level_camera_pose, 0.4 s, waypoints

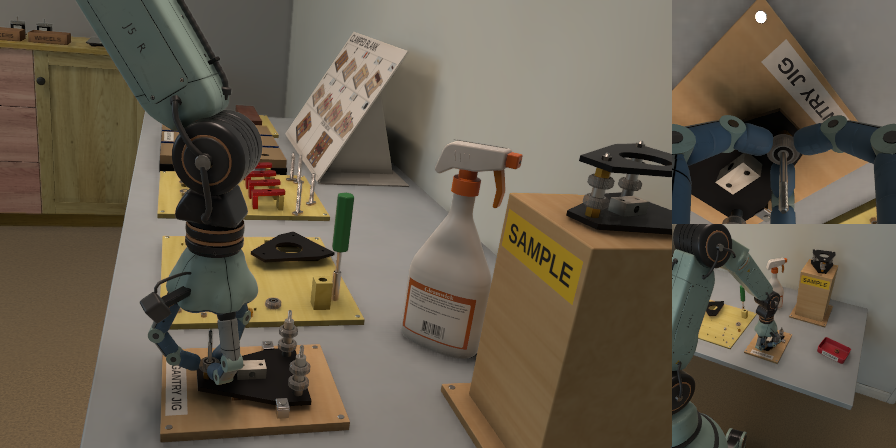R -101 417 631, -1 100 0, -54 -1 84, 18, tips 0 -17 132, 15 8 132, -15 8 132. Base. Camera 440, 3 34 94, 99 -10 0
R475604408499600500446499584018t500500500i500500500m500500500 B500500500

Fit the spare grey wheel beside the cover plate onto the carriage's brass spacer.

R475604408500600500447500585016t500500499i499500500m501500500
